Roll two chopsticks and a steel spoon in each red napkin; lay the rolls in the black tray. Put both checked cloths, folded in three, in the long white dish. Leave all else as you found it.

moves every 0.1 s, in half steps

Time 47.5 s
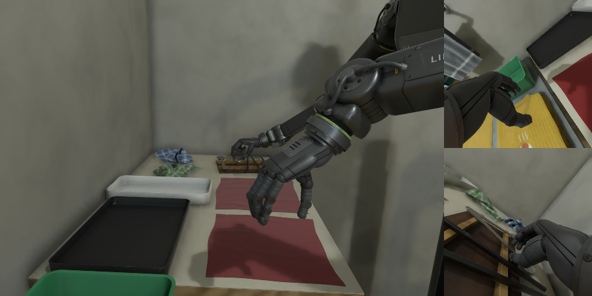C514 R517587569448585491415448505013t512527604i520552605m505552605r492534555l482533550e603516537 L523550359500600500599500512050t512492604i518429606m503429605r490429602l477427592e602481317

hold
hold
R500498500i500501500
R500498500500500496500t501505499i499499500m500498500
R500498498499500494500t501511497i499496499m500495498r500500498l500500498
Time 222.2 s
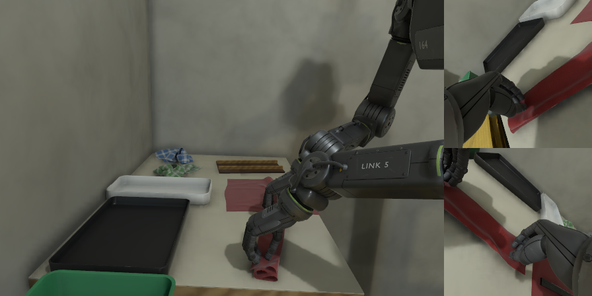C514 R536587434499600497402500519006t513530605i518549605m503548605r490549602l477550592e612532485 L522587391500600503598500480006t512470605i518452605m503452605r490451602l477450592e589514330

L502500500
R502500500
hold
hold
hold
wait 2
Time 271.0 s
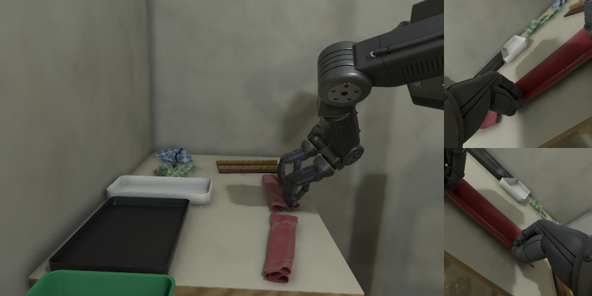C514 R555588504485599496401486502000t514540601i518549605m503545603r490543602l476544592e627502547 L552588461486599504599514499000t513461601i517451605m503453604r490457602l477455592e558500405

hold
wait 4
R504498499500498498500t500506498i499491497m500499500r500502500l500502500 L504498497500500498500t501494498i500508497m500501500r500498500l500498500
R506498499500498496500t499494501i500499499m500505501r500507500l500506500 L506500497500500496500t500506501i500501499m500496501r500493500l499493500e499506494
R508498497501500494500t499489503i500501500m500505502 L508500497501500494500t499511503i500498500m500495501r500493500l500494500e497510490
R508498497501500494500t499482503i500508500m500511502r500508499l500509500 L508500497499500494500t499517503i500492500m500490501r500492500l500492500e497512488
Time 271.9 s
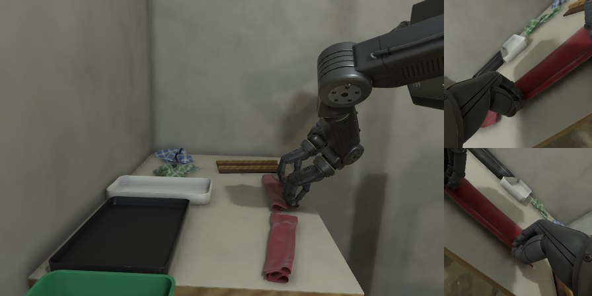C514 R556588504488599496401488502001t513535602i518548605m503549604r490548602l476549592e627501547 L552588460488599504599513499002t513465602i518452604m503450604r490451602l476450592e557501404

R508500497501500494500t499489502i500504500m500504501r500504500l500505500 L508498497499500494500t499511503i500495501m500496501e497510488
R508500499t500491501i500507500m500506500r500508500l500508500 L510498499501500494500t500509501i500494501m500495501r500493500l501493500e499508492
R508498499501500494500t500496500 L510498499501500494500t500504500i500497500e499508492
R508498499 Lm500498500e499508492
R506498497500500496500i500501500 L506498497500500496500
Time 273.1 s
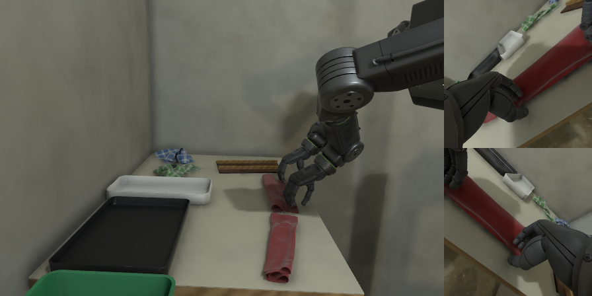C514 R558588504493600497400493502023t513521604i518557605m503557605r490558602l476558592e626500548 L555588460493600504600507499023t513479604i518443605m503443605r490443602l477441592e557503401

R502500498500500496500 L500502498500502496500e500514486
R502502498499500494500 L502504498499504494500e500516484
R506502499499500492500 L504504499499504494500
R510502497499500492500 L506502499501506494500e498516482
R514502498501500494500 L510502497501506494500
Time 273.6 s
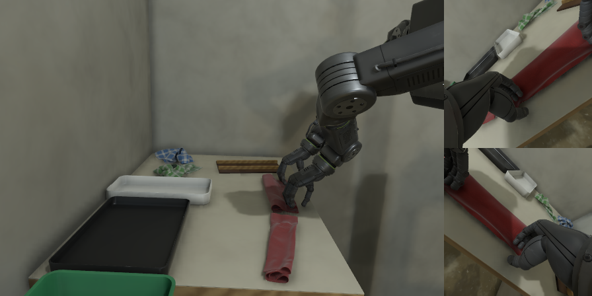C514 R559589504498600496400498502023t513521604i518557605m503557605r490558602l476558592e626500548 L555589461497600503600503496023t513479604i518443605m503443605r490443602l477441592e556506398

R518500498500500496500 L515502496501508494500e500518482
R523500497 L519500496500508496500e502518486
R525500497500500498500 L523500497500506498500e503516488
R527500497 L525500497500506498500e502510496
R524498499 L527498497500506500500e501500504
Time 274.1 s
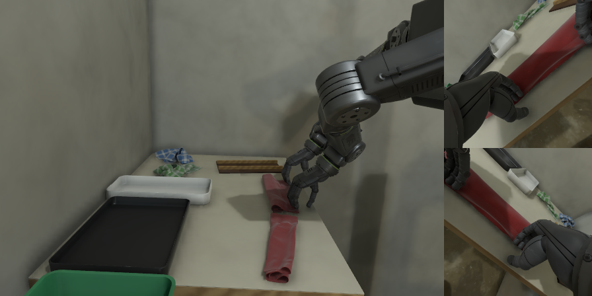C514 R563589503500600496400500502023t513521604i518557605m503557605r490558602l476558592e627498548 L559589460500600503600500491023t513479604i518443605m503443605r490443602l477441592e557509395

R524498499 L527498497500506500500e501494508
R525498497 L527498495500506500500e501490512
R523498497 L525500495500506500500e501490512
R520498498 L523500497e501490512
R518498498 L519498496e501492512
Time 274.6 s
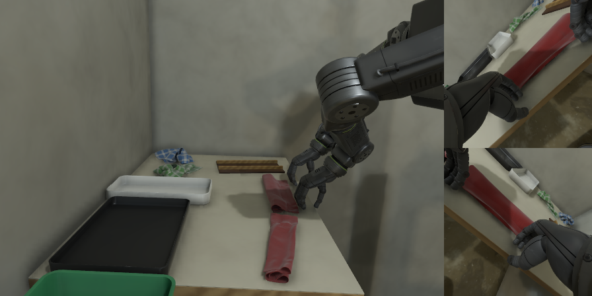C514 R567589503500600496400500502023t513521604i518557605m503557605r490558602l476558592e628496549 L564589460500600503599500487023t513479604i518443605m503443605r490443602l477441592e557507397

R514498498 L514498498500502500500
hold
hold
hold
hold
R500492498t500495500i500505500m500506500r500505500l501506500 L500492498t500505500i500494500m500494500r500494500l500494500e499488508
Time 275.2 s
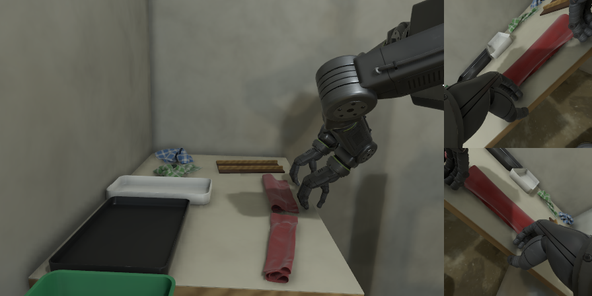C514 R569589503500600496400500502023t513521604i518557605m503557605r490558602l476559592e628496549 L565589460500600503599500486023t513479604i518443605m503443605r490443602l477441592e557507398

R498484498500500502500t500489500i500511500m500511500r500511500l501511500 L500484498500500502500t500511500i500489500m500489500r500489500l500488500e497476512
R494470499501500504500t500489500i500511500m500511500r500511500l501509500 L496472500501500504500t500511500i500489500m500489500r500489500e494464517
R486462500501500506500l500506500 L490466499501500506500l500493499e490458513
R474464501l500504500 L478466501e489466505
R460472501 L465470504500498504500e489482491
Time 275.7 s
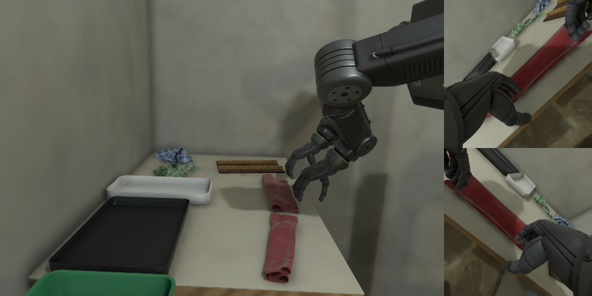C514 R566583504497600497400497502046t513510604i518569605m503569605r490569602l477571592e628492550 L562583460498600504599503486046t512490604i518431605m503431606r490431602l477429592e555500400

R450482500 L457478507500496502500e492500481
R446488497 L453484506500494500500e495516475
R446492497 L451490506500494500500e497522473
R446494495 L451494506500492500500e499526476
R446496497 L451498506502492500500e502528480
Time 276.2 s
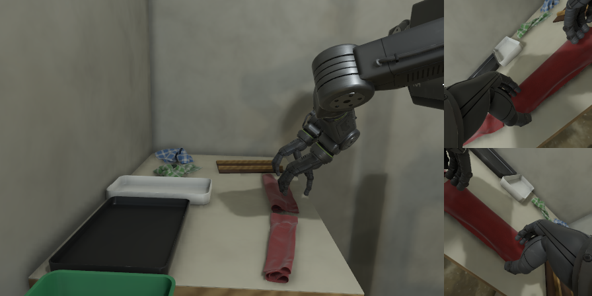C514 R554581504497600497400497502047t513510604i518569605m503569605r490569602l477572592e625496549 L552581462498600503600503491046t513490604i518431605m503431606r490431602l477429591e554502395

R446500497 L451502506502492500500e504532480
R448506500500500498500 L453508504500494498500e508536481
R452512500500500496500 L455514505500494496500e512538485
R462512499500500496500 L466514502500494496500e511534489
R472512499500498496500 L476512501e511526493
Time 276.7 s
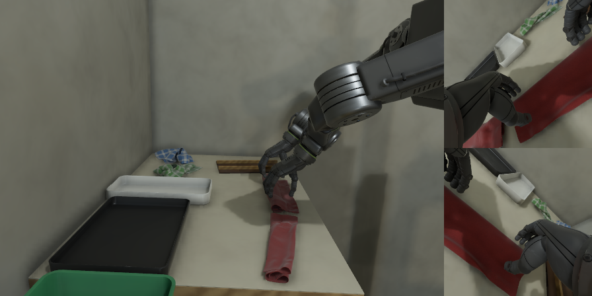C514 R543583504500600497400500502047t513510604i518569605m503569605r490569602l477572592e620503546 L542583463500600503600500495046t513490604i518431605m503431606r490431602l477429591e555509391

L488506499500496498500e506516497
hold
L500500498
hold
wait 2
R500502498 L500502498
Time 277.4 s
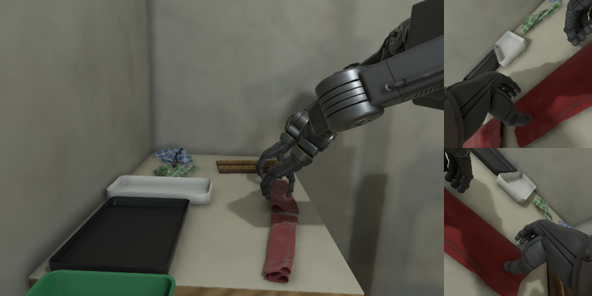C514 R542584504500600497400500501047t513510604i518569605m503569605r490569602l477572592e619505546 L541584464501600503600500497046t513490604i518431605m503431606r490431602l477429591e556511391

R500506498500502500500 L500506498e506514497
R500510498 L500510500e511520495
R500512498 L500512498e511522495
R498512498 L498512498500502500500e511520495
R498512498 L498514498e511520495
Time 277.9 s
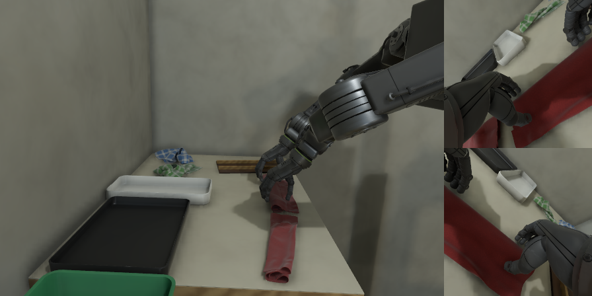C514 R542586504500600497400501502047t513510604i518569605m503569605r490569602l477572592e619507545 L541586464501600503600499496046t513490604i518431605m503431606r490431602l477429591e558515390

R498512498500500498500 L498512498e510518497
R500512498 L498512498502500498500e510518497
R500512498 L500510498e510518497
L500508498e508514497
hold
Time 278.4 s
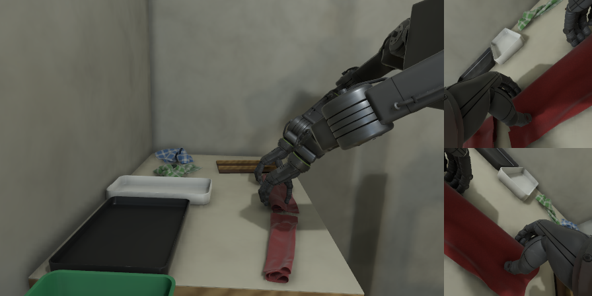C514 R541589504501600497400502502047t513510604i518569605m503569605r490569602l477572592e618509544 L540589464502600504600498496046t513490604i518431605m503431606r490431602l477429591e560518389

hold
hold
Rt500502500i500499500r500496500l500496500 Lt500498500i500501500m500501500r500504500l500504500
Rt500507500i500497500m500498500r500494500l500493500 Lt500493500i500503500m500502500r500506500l500507500e504508500
Rt500504500i500496500m500496500r500497500l500497500 Lt500496500i500504500m500504500r500503500l500504500
Rt500503500i500498500m500499500r500496500l500496500 L504498499t500496500i500502500m500502500r500504500l500504500e510516497
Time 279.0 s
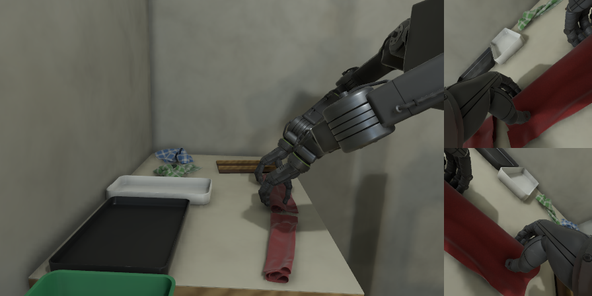C514 R541589504501600497400502502040t513514604i518566605m503567605r490565602l477566592e618509544 L540589464502600504600498496040t513486604i518434605m503433606r490435602l477434591e560520389

R502498498t500507499i500496499m500497499r500496500l500497500 Lt500500501r500501500l500499500e510516497
Rt501512498i500494499m500496499l500496500 Lt500498500i500501500m500501500r500503500l500503500
Rt501512498i500494499r500497500l500497500 L502500496t500493499i500504500m500503499r500504500l500504500
Rt500507499r500498500l500497500 Lt501489498i500506500m500504499r500504500
Rt500498500i500499500m500500501r500497500 Lt500493499r500504500l500503500
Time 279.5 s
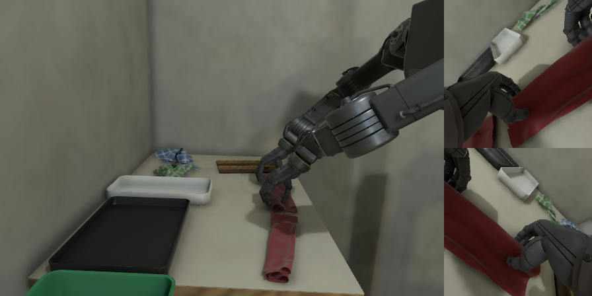C514 R541589504501600497400501502032t513519604i518564605m503564605r490560602l477561592e618509544 L541589464502600504600498496028t513478604i518439605m503437605r490440602l477439592e562522388

Rt500499500i500498500l500498500 Li500504500m500503500r500503500l500503500
Rt500502500i500497500m500499500 Lt500499500m500503500r500504500l500504500
R504498499t500504500 L502498498t500498500i500502500e506508501
Ri500497500m500498500 Lt500494499i500504499m500504500r500503500l500503500e510514497
Rt500505499r500499500l500499500 Lt500495499r500502500
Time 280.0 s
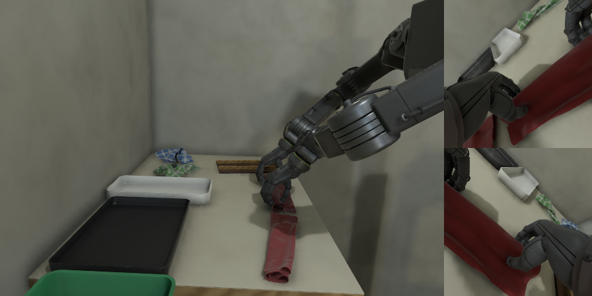C514 R541589504501600497400501502031t513519604i518563605m503563605r490558602l477560592e618508544 L541589464502600504600498496019t513474603i518443605m503442605r490445602l477443592e562523388

Ri499496500m500498500 Lt500498500r500502500l500502500
Rr500498500l500498500 Lt500501500r500502500l500502500
R502500498t500504500i500496500m500498500 L502500498t500502501i500499501r500502500l500502500
Rt500504500 Lt500498500i500501500m500501500r500502500e506508501
Rt500504500m500498500r500499500l500499500 Lt500495499i500502500m500502500
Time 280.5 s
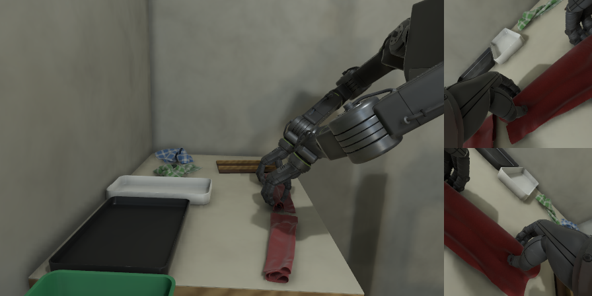C514 R541589504501600497400501502025t513523604i518560605m503560605r490556602l477558592e618508544 L541589464502600504600498496018t513474604i518445605m503443605r490447602l477446592e563524387

Rt500505499i500496499m500498499r500498500l500498500 Lt500496499r500502500l500501500e510514497
Rt500505499i500495499m500497499r500497500l500497500 Lt500499500i500501500
Ll500502500
R502498498 Lt500501500
Rt500503499i500498500m500499500 L502498498t500497500i500501500m500501500r500501500
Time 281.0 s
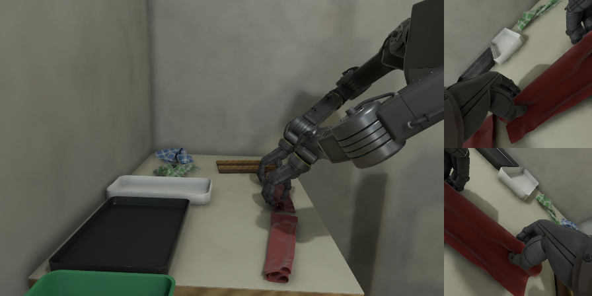C514 R542589504501600497400502502017t513527603i518556605m503557604r490554602l477555592e618508544 L541589464502600504600498496015t513473604i518446605m503445605r490449602l477448592e564525387

Rt500504499i499498500m500499500r500499500l500499500 Lt501493498i500504499m500502499
L504498499t501491497m500503499e506508499
Ri500497499m500499500r500499500l500499500 Li500504499r500502500l500501500e508510499
R504498499t500503499m500498500r500499500l500499500 Lt500494498
Ri500497499
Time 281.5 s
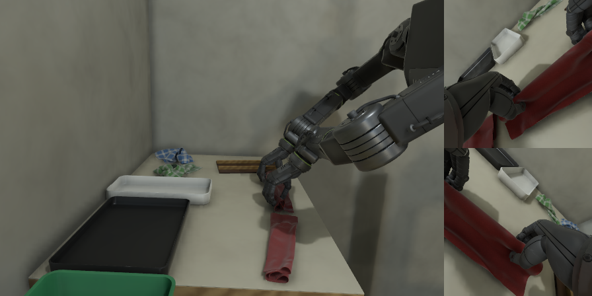C514 R542589504501600497400502502014t513529603i518555605m503556604r490552602l477554592e618508544 L541589464502600504600498496007t513468602i518448604m503447604r489449603l476449592e565527387

Rt500504499
Ri500497500 Lm500501500
Lr500502499
Rr500499500l500499500 L504502497i500503499
Ri500496499m500499500
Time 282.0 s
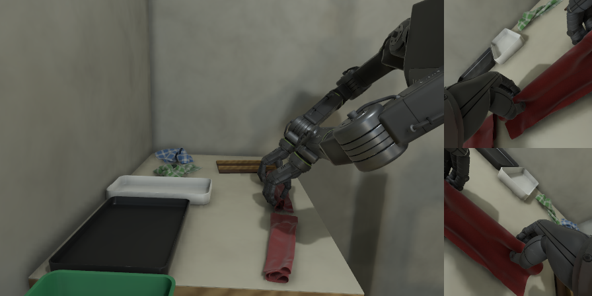C514 R542589504501600497400502502013t513529603i518555605m503555605r490552602l477553592e618508544 L541589464502600504600499496007t513467602i518448604m503448604r489450602l476449592e565527387

hold
hold
Li499503500
Rt500504499 Lt500500501i499501500
hold
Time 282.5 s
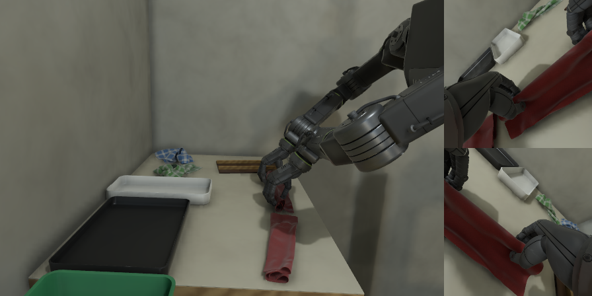C514 R542589504501600497400502502013t513529603i518555605m503555605r490551602l477553592e618508544 L541589464502600504600499496007t513468602i517448605m503448604r489450602l476449592e565527386

R504498497r500499500 Lt500498500i500502499l500501500
Rl500499500 Lt500496499i500504499m500501500r500502500
R502498498 Lt501494498m500502500
Li500504499
L502502498t500499500i500502500m500501500l500501500
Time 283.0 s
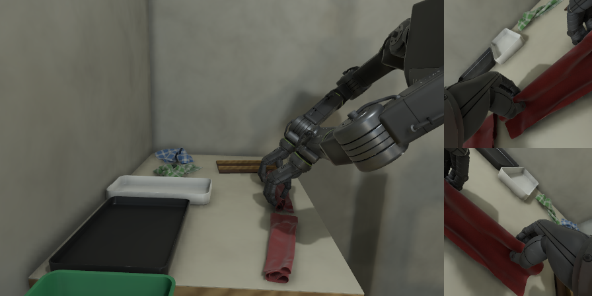C514 R542589504501600497400501502013t513530603i518555605m503555605r490551602l476552592e618508544 L541589464502600504600499496005t513467602i517449604m503449604r489450603l476450591e565527386

Lr500502499
Lt500499500
Lr500503499
Lt500497499i500503499m500502500l501501500
L504500499e495494505
R502494498 L504496499t500498500m500501500e489486505
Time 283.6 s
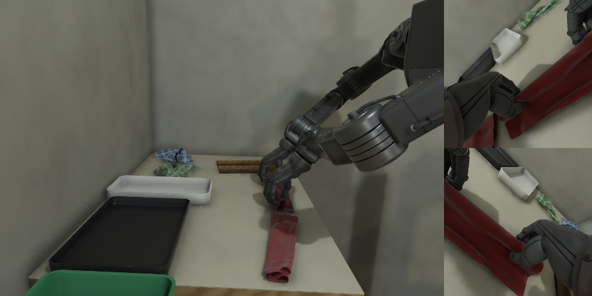C514 R542589504501600497400501502013t513530603i518555605m503555605r490551602l476552592e618508544 L541588464502600504600499496006t513467603i517449605m503449605r489451602l477451591e565527386

R502488498 L504492499e483476508
R502482498 L502484500t500497500e477466509
R502476498m500499500 L502478498t501496499i500503500m500502500e472458511
R502472496t501503500i499497500m500498500 L500474498t501494498i500504499m500502499r500501500l500501500e471454510
R502470496 L500472496t501493498i500505499m500503499r500502500e472454511
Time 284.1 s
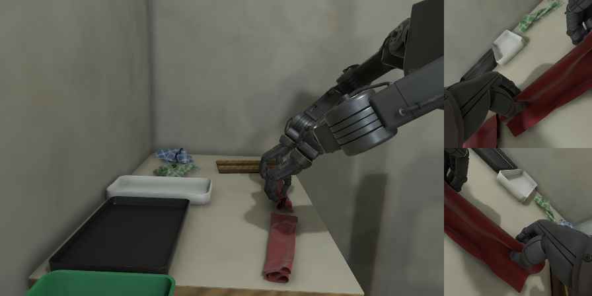C514 R542585504501600497400501502010t513531602i518553605m503554605r490550602l476552592e619506545 L541586464502600504600499496003t513466603i518451605m503450605r489453602l477452591e560520388

R500470498500500502500t501504499i500496499r500499500l500499500 L500470498500500502500l500502500e474454511
R500470498t501505499i500495499m500498500r500498500l500498500 L500470498e476454511
R500470496500502504500t500506498m500498499 L500470498500500504500m501503500e478454513
R499470496499500506500i500495499 L499470496499500506500t501493497i499505498r500501500e480454514
R499470496501500508500m500498499r500499500 L497470496499500506500l500501500e482452514
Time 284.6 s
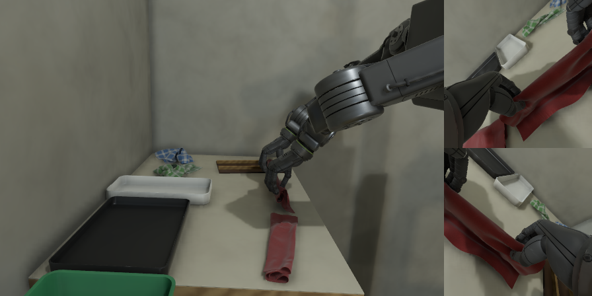C514 R542579504499600496400499502008t513532603i518553605m503553605r490549602l476550592e619503547 L541580464499600504600501496002t513465603i518451605m504451605r489455602l477454591e555510390

R497470496501500508500i500495498 L497470496499498508500r500502500e486454514
R497470496501500510500 L497470496501498508500e488454519
R495472495499500510500 L497474496501500510500i500505499e490454519
R497476496499500510500 L495476495499500510500e492456519
R497480496499500508500 L495480495499500508500e494464515
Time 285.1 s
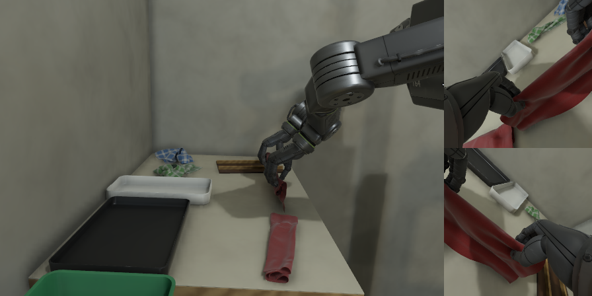C514 R540574503493600496400493502007t513533602i518552605m503552605r490549602l476550592e620500548 L539574463493600504600507496001t513465603i517452605m504451605r489456602l477455591e552500393

R499484496501500506500 L497484496499498506500m500503498e497474512
R498488498 Le499484510
hold
R500496498500502502500 Lm500503499
hold
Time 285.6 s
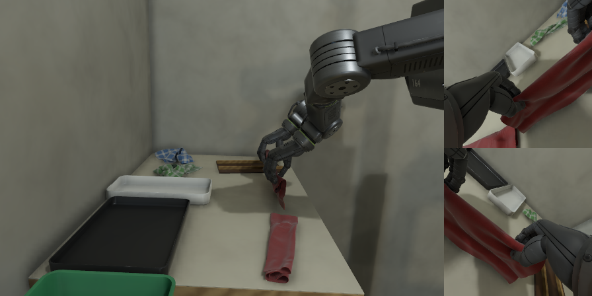C514 R540572503490599497401490502007t513533602i518552605m503552605r490548602l476550592e621499548 L539572463490599504599510497001t513465603i517452605m504452605r489456602l477455591e552496394

hold
hold
hold
hold
hold
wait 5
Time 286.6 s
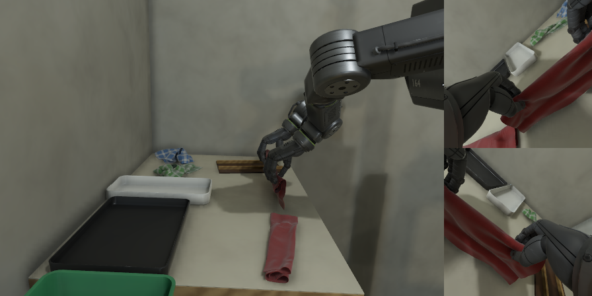C514 R539572503489599496401489503007t513533602i518552605m503552605r490549603l476550592e621499548 L539572463490599503599510497001t513465603i517452605m504452605r489456602l477455591e552496394

hold
hold
hold
hold
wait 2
R500492496 L500492496
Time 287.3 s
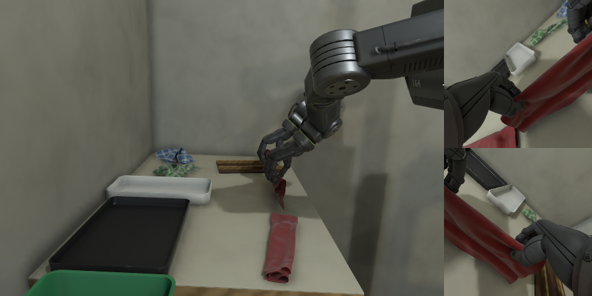C514 R539572503489599496401489503006t513533602i518552605m503552604r490548602l476550592e621499548 L539572463490599503599510497001t513465603i517452605m504452605r489456602l477455591e552496394

R499486494 L499484494
R497476490 L497476490e493478495
R496470487 L496470487500502502500e491470493
R494464483 L492464483e489462491
R490460481 L490458481e488460484
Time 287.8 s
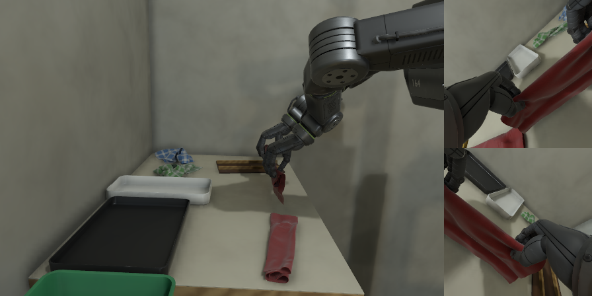C514 R538566501489599497401489503006t513533602i518552604m503552604r490548602l476550592e620498548 L537567461489599503599511496001t513465603i517452605m504452605r489456602l477455591e550492393

R485456472 L485454474502500500500e485460472
R480456463500502500500 L480454465
R472462452 L473462454
R467472442 L469472444e485482440
R466480435t500501500i500498500 L465480437
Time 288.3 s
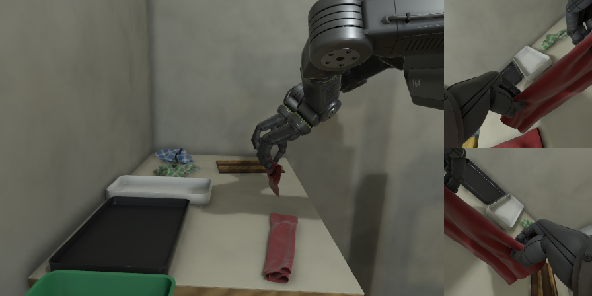C514 R532559492489599497401489504006t513533602i518551604m503552604r490548602l476550592e615503546 L532559452490599504599511496001t513465603i517452605m504452605r489456602l477455591e547484384

R466486431t500499501i500499500m500500501 L464484433
R466488429 L464488431
R466490429r500499500l500499500 L464490431
R466492429t501502500i500498500m500499500 L464492429
R464492431e439540452 L464492431e500480437
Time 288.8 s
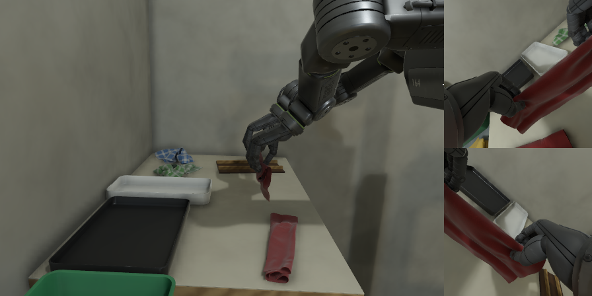C514 R526557479489599497401490504008t512531603i518551605m503552605r490548603l476549592e604515537 L525557440490599504599511496001t513465603i517452605m504452605r489456602l477455591e545482369

R464494431t501503499i500497499r500499500l501499500 L464494431e502478438
R464494431m500498499r500498500l501498500 L462496431e503480442
R464494431t500504499i499496499 L462496433
R462494433l500499500 L462496433
R460496433 L460496433
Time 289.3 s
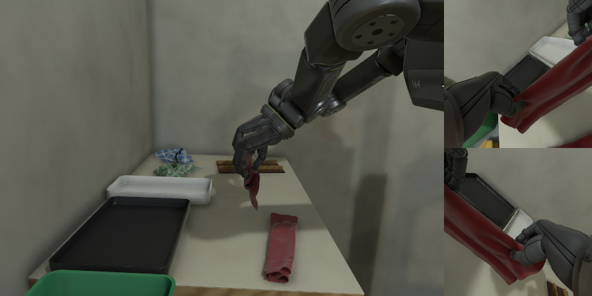C514 R516556464490599497401490504006t512532604i517550605m503551605r490547603l477547592e592522526 L515556424490599504599510496001t513465603i517452605m504452605r489456602l477455591e546478356

R460498435 L458496434
R457498436r500499499 L453498436e512486451
R455496438t501505498 L453498438
R453498440t501506498i500496499 L453498440
R453498442t501507498m500498500 L451498442
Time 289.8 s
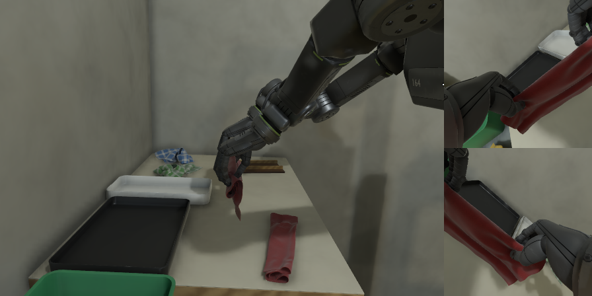C514 R506556450490599497401490504006t513532603i517550605m503551605r489547602l477547592e581525513 L505556411490599504599510496001t513465603i517452605m504452605r489456602l477455591e549476345

R451498444t501507498i500495499 L449498443
R449498443t501508497i500494498m500497499 L449500443
R448500445t501509497r500498500l500499500 L446500445
R448500447 L446500447e509514475
R448500449 L444498449
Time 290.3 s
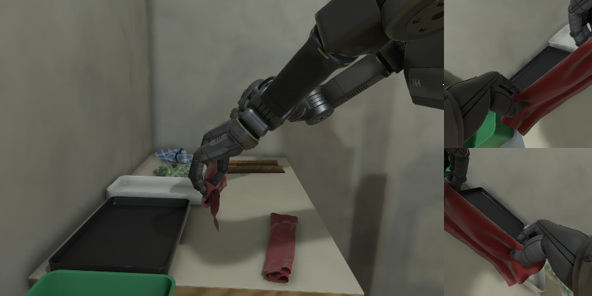C514 R496556440490599497401490504004t513533603i518550605m503550605r489546603l477547592e572525499 L494556400490599504599510496001t513465603i517452605m504452605r489456602l477455591e551476339

R446500449 L446500449
R447500453 L447500453
R451500458 L449500457
R454500464 L454500462
R459500469 L460500467
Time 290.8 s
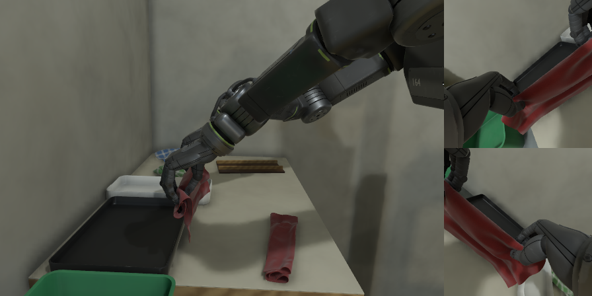C514 R483557429490599497401490504004t513533603i518550605m503550605r489546603l477546592e565521485 L482557389490599504599510496001t513465603i517452605m504452605r489456602l477455591e552477336

R465500474 L465500474
R472500478 L470500478
R478500483 L478500485
R485500488 L483500488
R491498493
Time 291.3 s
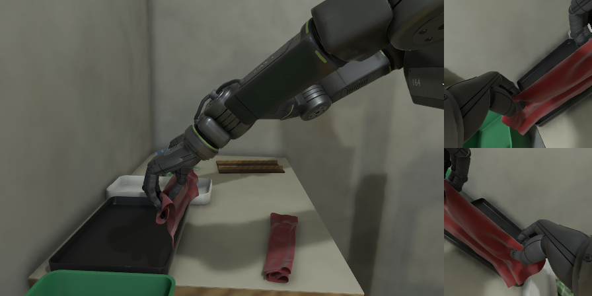C514 R478557424490599497401490504004t513533603i518550605m503550605r489546603l477546592e562518477 L475557385490599505599510496001t513465603i517452605m504452605r489456602l477455591e552478337

hold
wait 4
R504498502
R503498504 L503498504
hold
hold
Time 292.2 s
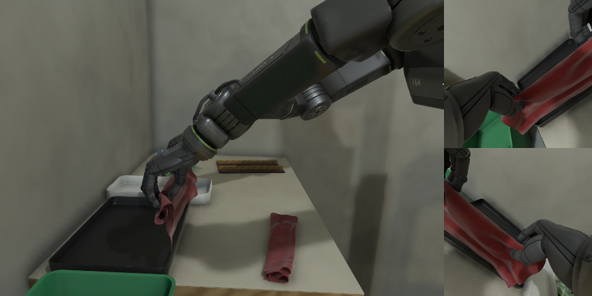C514 R477557424489599497401489504004t513533603i518550605m503550605r489546603l477546592e562518477 L475557385490599504599511496001t513465603i517452605m504452605r489456602l477455591e552478337

hold
hold
hold
hold
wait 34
B502500500
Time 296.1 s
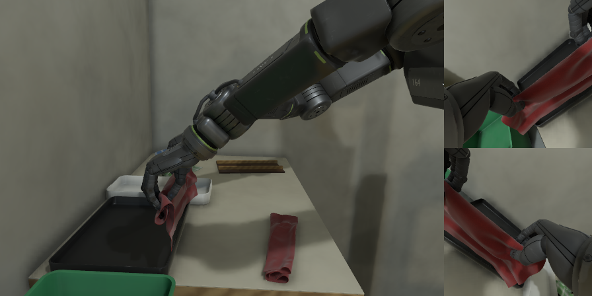C514 R477557425489599497401490504004t513533603i518550605m503550605r489546603l477546592e562518477 L475557385490599504599511496001t513465603i517452605m504452605r489456602l477455591e552478337

B504499500
B505499500
B506499500
B507499500
B508498500
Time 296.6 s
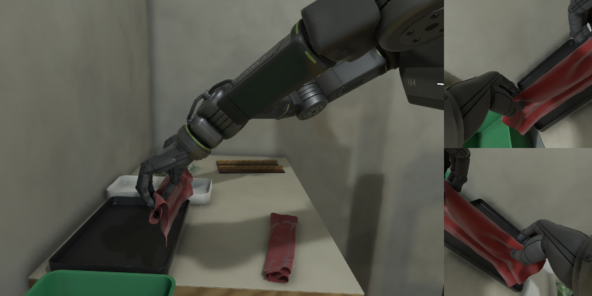C514 R474557425489599497401490504004t513533603i518550605m503550605r489546603l477546592e559518477 L472557386490599504599511496001t513465603i517452605m504452605r489456602l477455591e549479338

B508498500
B509498500
B510498500
B510498500
B510498500
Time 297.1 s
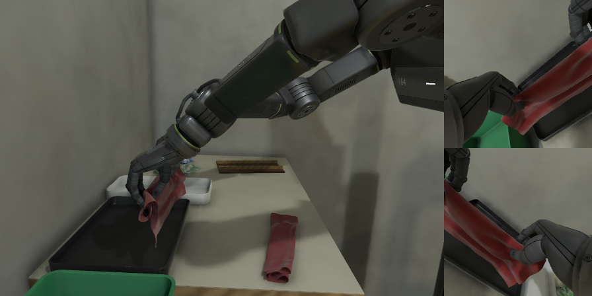C514 R470557426489599497401489504004t513533603i518550605m503550605r489546603l477546592e554518479 L468557387489599504599511496001t513465603i517452605m504452605r489456602l477455591e544479339

B510498500
B510498500
R504498502 B509498500
B508498500
B507499500
